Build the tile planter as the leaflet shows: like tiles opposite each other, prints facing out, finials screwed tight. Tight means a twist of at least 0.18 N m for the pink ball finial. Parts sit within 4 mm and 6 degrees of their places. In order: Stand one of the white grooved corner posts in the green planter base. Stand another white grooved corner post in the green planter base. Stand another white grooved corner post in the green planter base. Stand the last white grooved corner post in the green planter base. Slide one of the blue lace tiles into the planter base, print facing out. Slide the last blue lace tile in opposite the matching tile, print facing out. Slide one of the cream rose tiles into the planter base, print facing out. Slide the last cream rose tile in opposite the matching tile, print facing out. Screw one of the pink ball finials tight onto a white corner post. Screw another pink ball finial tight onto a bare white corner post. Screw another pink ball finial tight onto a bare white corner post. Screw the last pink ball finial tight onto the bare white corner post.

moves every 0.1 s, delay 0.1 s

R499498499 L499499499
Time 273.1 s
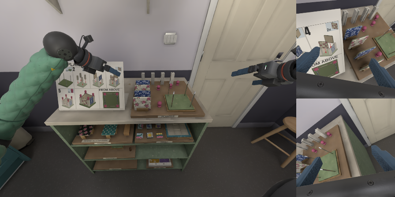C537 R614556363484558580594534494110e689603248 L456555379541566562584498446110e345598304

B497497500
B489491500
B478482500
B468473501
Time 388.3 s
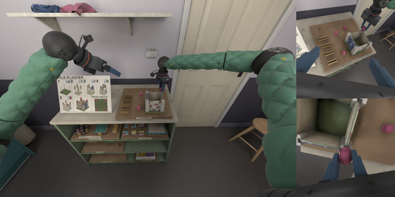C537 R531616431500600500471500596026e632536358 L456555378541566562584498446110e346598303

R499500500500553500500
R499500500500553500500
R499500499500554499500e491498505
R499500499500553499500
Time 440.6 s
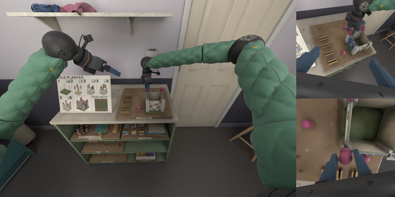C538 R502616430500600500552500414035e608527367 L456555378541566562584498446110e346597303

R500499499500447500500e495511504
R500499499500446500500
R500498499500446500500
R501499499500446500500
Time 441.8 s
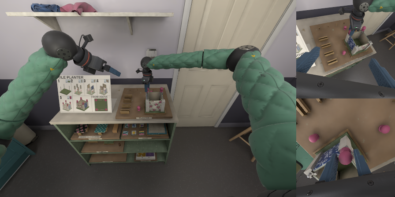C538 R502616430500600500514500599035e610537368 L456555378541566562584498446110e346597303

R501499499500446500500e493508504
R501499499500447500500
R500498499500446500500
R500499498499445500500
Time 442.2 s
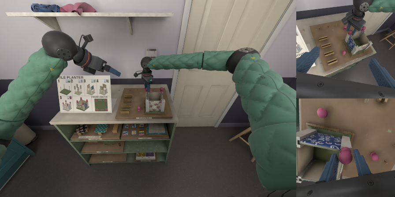C538 R502617430500600500429500570035e611539368 L456555378541566562584498446110e346597303

R500498499500447500500e492507504
R501499499500446500500
R500498499500446500500
R500499499500447500500
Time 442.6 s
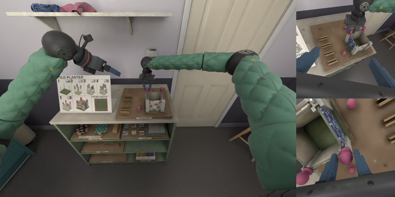C538 R502616430500600500400500506035e612541368 L456555378541566562584498446110e346597303

R500498499500450500500e494507503
R501498499500469500500
R501498499500489500500
R500499498
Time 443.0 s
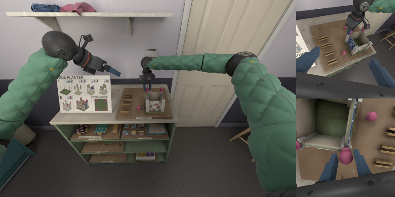C538 R502616430500600500409500458035e612542368 L456555378541566562584498446110e346597303

hold
R500499499500500500465
hold
hold
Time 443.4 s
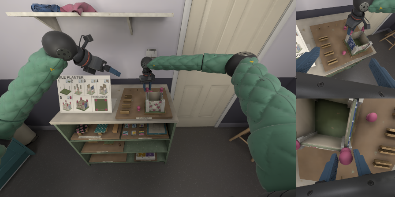C538 R502617430500600500409500458027e612542368 L456555378541566562584498446110e346597303

hold
R501498499500504500500
R501498499500522500500
R501498499500540500500
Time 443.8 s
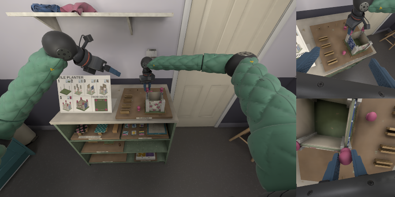C538 R502617430500600500404500472026e612542368 L456555378541566562584498446110e346597303

R501498499500549500500e492499503
R501498499500551500500
R501498499500550500500
R501498499500550500500e492500503
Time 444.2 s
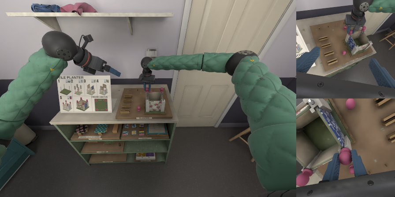C538 R502617430500600500411500545026e612541368 L456555378541566562584498446110e346597303

R501498499500550500500
R501498499500549500500
R501498498500550500500e491497503
R501498498500550500500
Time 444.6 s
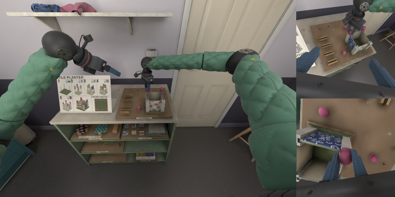C538 R502617430500600500468500595026e611538368 L456555378541566562584498446110e346597303

R501498498500550499500
R501498498500551499500
R501498498500550500500
R501498498500550500500e491498503
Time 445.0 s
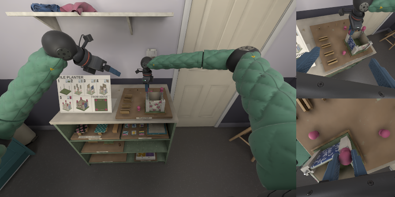C538 R502616430500600500542500591026e611536368 L456555377541566562584498446110e346597302

R501498498500551500500
R501498498500550500500
R501498498500551500500e491498503
R501498498500550500500
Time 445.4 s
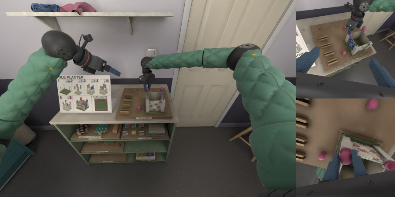C538 R502617430500600500596500527026e610533368 L456555377541566562584498446110e346597302

R501498498500550500500
R501498499500548500500
R501498499500535500500e491498503
R501498499500521500500
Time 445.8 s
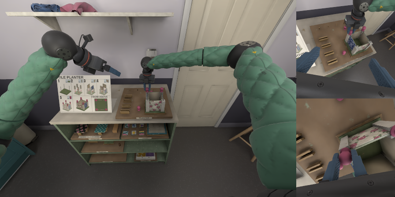C538 R502617430500600500596500471026e609531368 L456555377541566562584498446110e346597302

R501498498500515500500
R501497498500513500500
R501498499500513500500
R501497499500513500500
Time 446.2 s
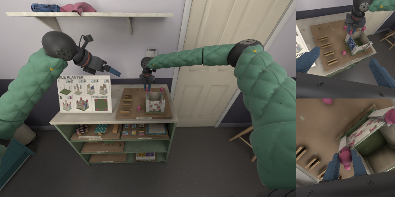C538 R502617430500600500587500450026e609530367 L456555377541566562584498446110e346597302

R501497499500513500500
R500498498500513500500
R500497498500514500500
R500497498500513500500
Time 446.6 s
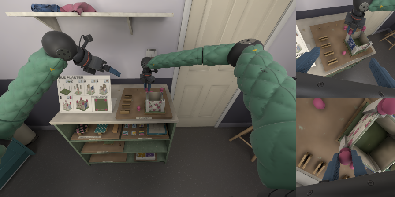C538 R502617430500600500575500434026e608529367 L456555377541566562584498446110e346597302

R501498499500510500500
R501498499500507500500
R501498499500505500500
R501498499500505500500
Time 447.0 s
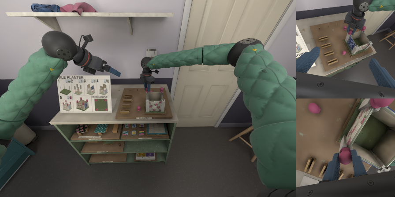C538 R502617430500600500567500426026e608529368 L456555377541566562584498446110e346597302

R501498499501505500500
R501499499500499500500
hold
hold
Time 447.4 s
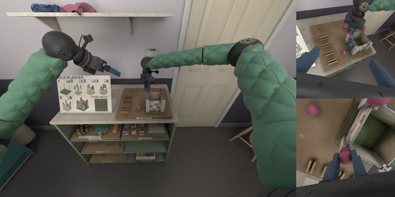C538 R502617430500600500566500425025e608529368 L456555378541566562584498446110e346597303

hold
hold
R501499499500507500500
R501499499500513500500
R501499499500510500500
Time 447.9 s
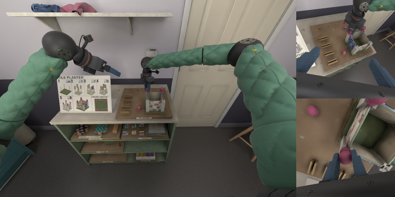C538 R502617430500600500557500418026e608529368 L456555378541566562584498446110e346598303

hold
R500499498500502500500
hold
hold
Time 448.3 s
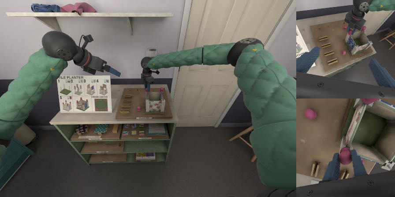C538 R502617430500600500556500417026e608529368 L456555378541566562584498446110e346597302

R501499498500501500519
hold
hold
R500498499
R500493499
